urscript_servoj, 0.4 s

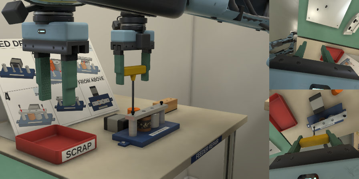R joints 133 -4 -104 73 113 -81 86, 481 89 171, 0 0 -100, -21 -98 0, 79. L joints 134 72 -100 111 -81 96 -55, 439 390 182, 1 0 -100, 100 -6 1, 50. Torso joints 435. Base. Camera 55 748 289, 53 -83 -19, -84 -54 0
servoj([2.3205, -0.0766, -1.8157, 1.2822, 1.9767, -1.4185, 1.5018]) # right
rq_move(71) # right
servoj([2.3306, 1.2537, -1.7402, 1.9319, -1.4158, 1.6750, -0.9543]) # left
rq_move(138) # left
set_torso([0.435])
set_base([0.000, 0.000, 0.0000])

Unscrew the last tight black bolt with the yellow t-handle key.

servoj([2.3315, -0.0657, -1.8017, 1.2855, 1.9811, -1.4346, 1.4846]) # right
rq_move(94) # right
servoj([2.3180, 1.2192, -1.7351, 1.9473, -1.4121, 1.6618, -0.9059]) # left
set_base([0.000, 0.000, -0.0001])
